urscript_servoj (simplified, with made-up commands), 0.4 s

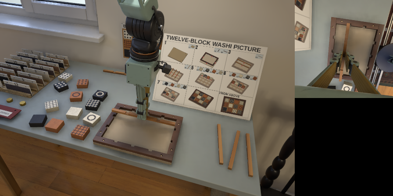R joints 11 46 105 2 29 78, 791 -140 69, 2 1 -100, -100 0 -2, 11. Torso joints 143. Camera 193 -326 614, 77 22 -60, 30 -96 3
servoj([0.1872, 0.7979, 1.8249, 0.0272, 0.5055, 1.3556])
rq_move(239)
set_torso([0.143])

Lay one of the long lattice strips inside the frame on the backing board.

servoj([0.1920, 0.8129, 1.8232, 0.0102, 0.5077, 1.3644])
rq_move(255)
